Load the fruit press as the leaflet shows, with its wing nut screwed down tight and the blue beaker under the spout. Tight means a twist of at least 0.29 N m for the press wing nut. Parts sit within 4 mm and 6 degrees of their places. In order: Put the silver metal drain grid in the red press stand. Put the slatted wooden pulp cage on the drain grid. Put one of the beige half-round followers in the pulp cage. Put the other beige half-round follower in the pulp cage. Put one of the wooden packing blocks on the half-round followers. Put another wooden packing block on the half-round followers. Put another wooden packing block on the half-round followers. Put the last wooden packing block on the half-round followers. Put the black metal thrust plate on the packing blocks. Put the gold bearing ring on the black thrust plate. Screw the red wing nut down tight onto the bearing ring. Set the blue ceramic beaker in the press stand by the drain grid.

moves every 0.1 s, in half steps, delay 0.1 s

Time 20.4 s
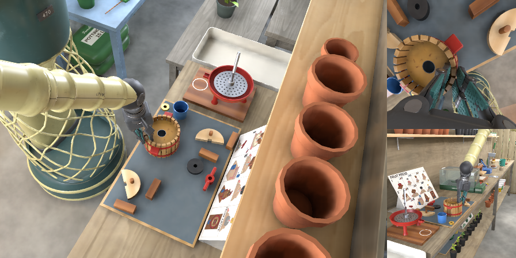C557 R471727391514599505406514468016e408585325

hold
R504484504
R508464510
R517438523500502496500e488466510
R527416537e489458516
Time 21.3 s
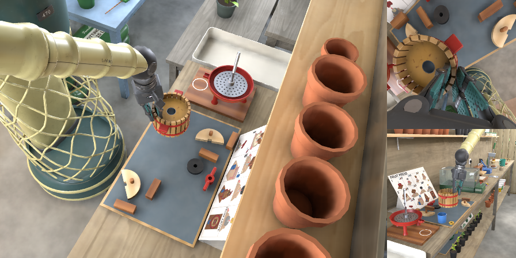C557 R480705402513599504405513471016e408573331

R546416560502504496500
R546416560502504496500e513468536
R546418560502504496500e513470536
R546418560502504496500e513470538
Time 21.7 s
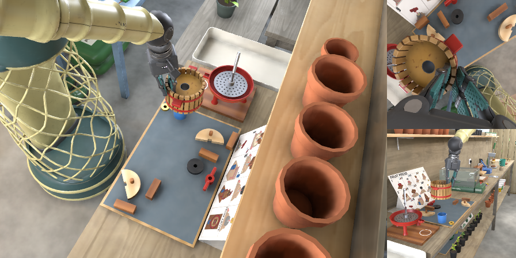C557 R490687415513599503404513474016e412565340

R546420560500504496500e516474541
R550426560500504496500
R556436558502504496500
R560444556502504496500
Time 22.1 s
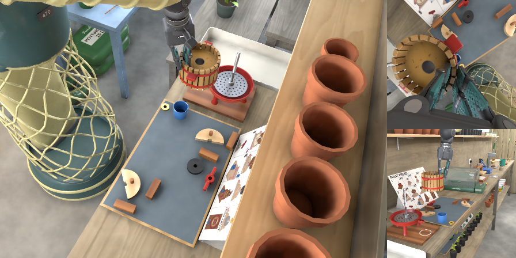C557 R500672428513599503404513477015e417560350

R564454554500504496500e536498549
R568464555
R572476551500502494500
R572482547502504494500
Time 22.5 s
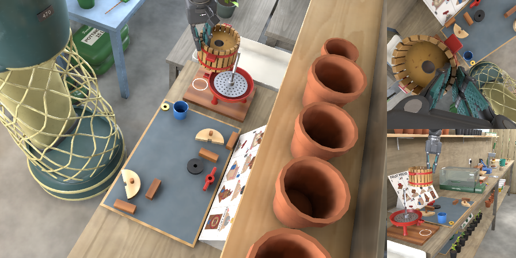C557 R515663440513599502403513480015e426560361

R570490543e544522544
R567496539500502496500
R553502528
R535502519
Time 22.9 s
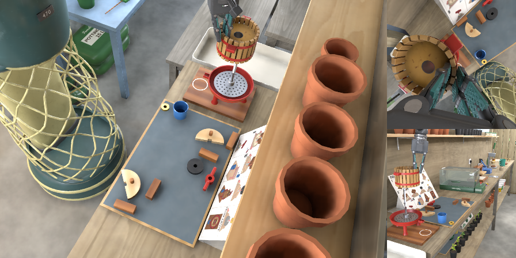C557 R531663449513599502403513482015e436565372

R516498509
hold
R498494498
hold
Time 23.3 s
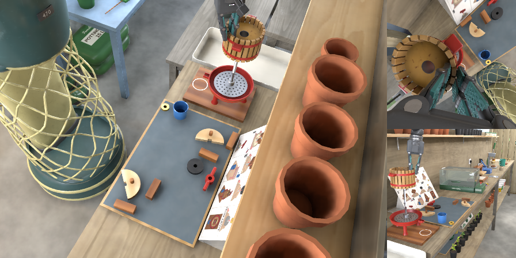C557 R534663451514599502403514482015e439567376

R500496502502500496500
hold
hold
R498494498500500496500
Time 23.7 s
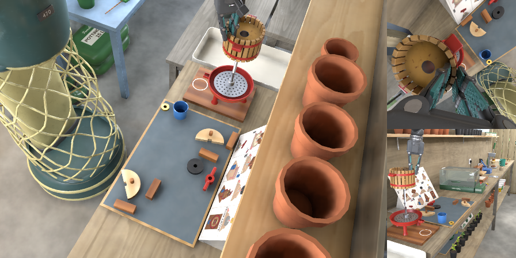C557 R534663451514599503403514482015e439567376

hold
hold
R500508504498502500500
R500526504498504504500
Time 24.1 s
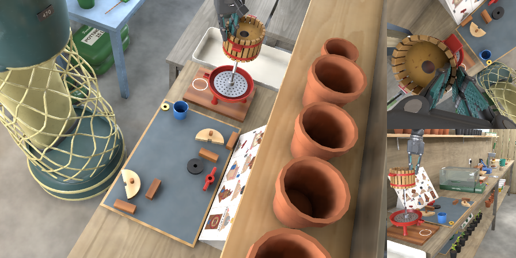C557 R534664451514599503403515482015e439567376

R500548504e522530507
R502562502
R498568500
R498566500
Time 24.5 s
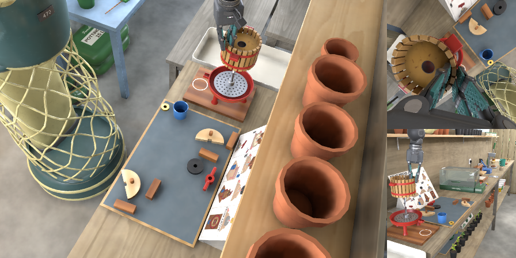C557 R534676451511599501402511483015e443572378

R498568502e522534505
R498570502
R498568500
R498564500
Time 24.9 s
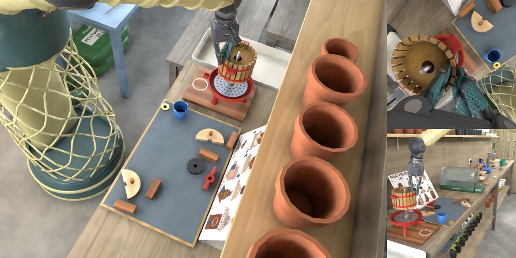C557 R534693451511599501402512483015e448580379

R498546500
R498532502
R498520500e508516500
R498518500e508516500
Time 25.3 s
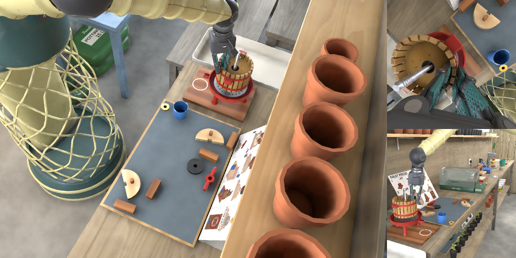C557 R534704451512599501402512483015e451585381

R500514500
R500512500
R498504500
hold
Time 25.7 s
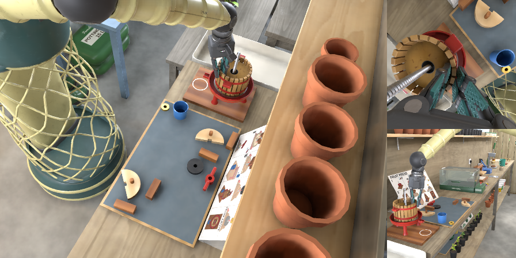C557 R534708451512599502402512483015e452588380

hold
hold
hold
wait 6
R500498500498500500522
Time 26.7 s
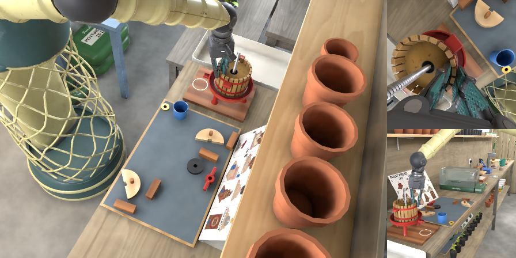C557 R534708451512599502402512483015e452588380

hold
hold
hold
hold
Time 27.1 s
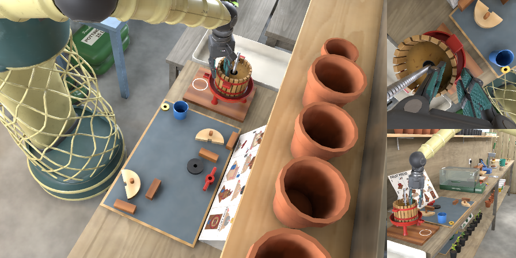C557 R534707451511599501402511483037e453588381

hold
hold
hold
R496480500
R492460496500498500500
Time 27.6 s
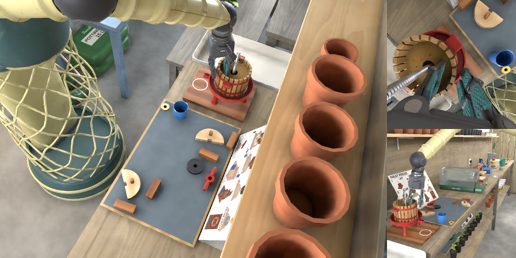C557 R534708451512599501402512483037e452588381

R481440481498490500500
R465434463494480500500e462456457
R450450436490468500500
R437480416488456500500
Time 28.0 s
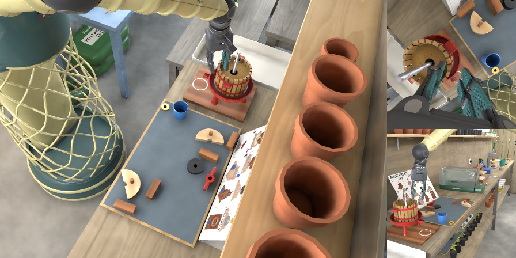C557 R530696447512599499404512475037e447580376

R433510407486452497500e451478428
R433530405486450497500e453490428
R433542405486450495500e453496430
R433544407486450493500e450496434
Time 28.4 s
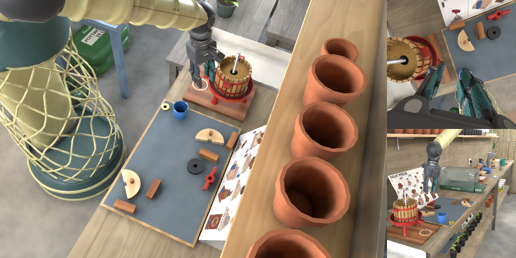C557 R516697428516599494419509442037e435574360

R433544407486450493500e448498434
R435544408486452491500e445500432
R435544408488452490500e441502432
R435544408490450490500e433508427
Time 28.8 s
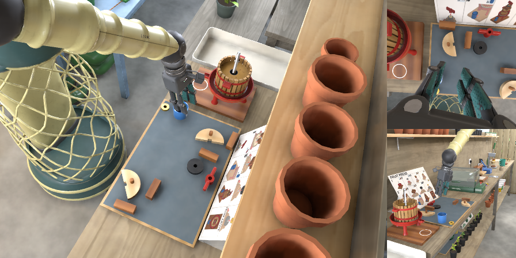C557 R501706407524597492447506415037e424574345

R435544408492450488500e427516423
R435544408492452488500e419522419
R437542410494454488500e413528421
R437540414494456488500e409528425
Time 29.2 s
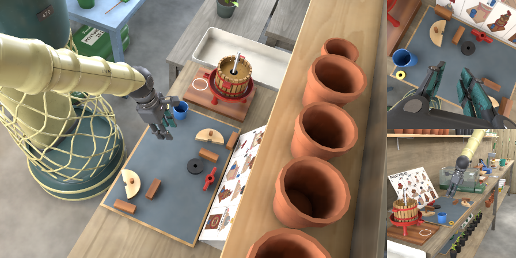C557 R489715389534594497478504402037e407577328

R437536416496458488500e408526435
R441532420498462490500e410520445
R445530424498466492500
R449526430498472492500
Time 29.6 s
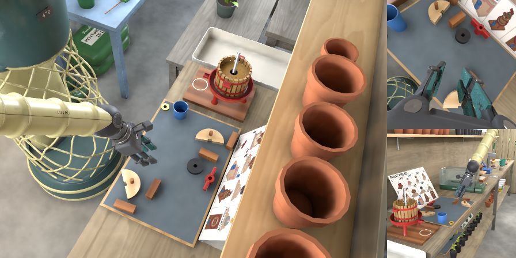C557 R473724368543590508516502401037e387583313

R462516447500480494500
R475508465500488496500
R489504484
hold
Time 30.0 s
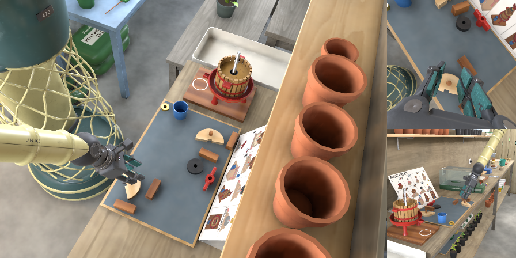C557 R464728356546587516532500405037e375584308

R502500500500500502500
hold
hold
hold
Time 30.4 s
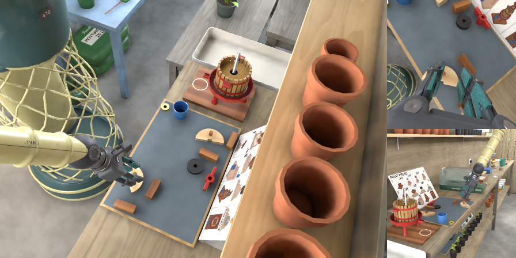C557 R464729355546588516532500405037e376583309

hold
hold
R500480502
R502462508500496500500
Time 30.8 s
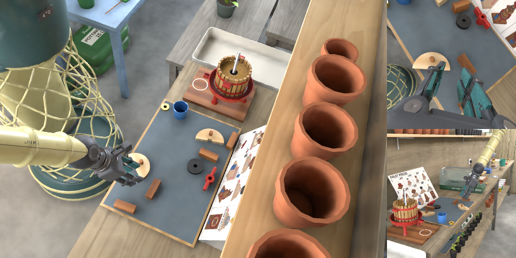C557 R464729355545588516532500405037e376583309

R511462532500486500500
R520478559498478500500
R527508575498476500500
R527534577500478500500
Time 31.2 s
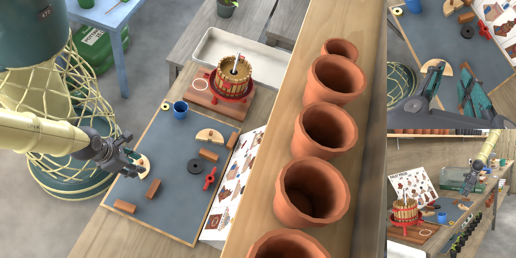C557 R466722362544588520541500409037e382574316

R520536561502484500500
R512522540502490500500
R505508520
R502502508
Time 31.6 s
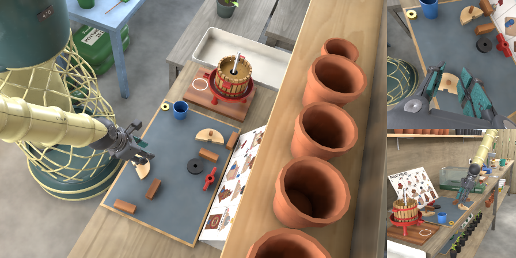C557 R471728374541588525551500414037e393580318

hold
hold
hold
hold
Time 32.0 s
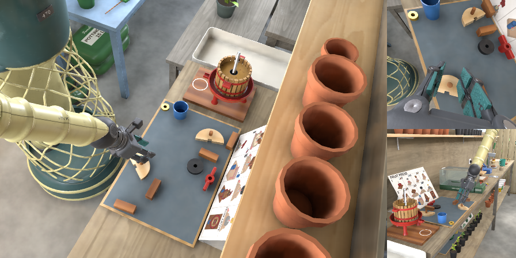C557 R471729375541588525552500415037e393581318

hold
R500510496500502500500
R500522492500504500500
R500530490500504500500
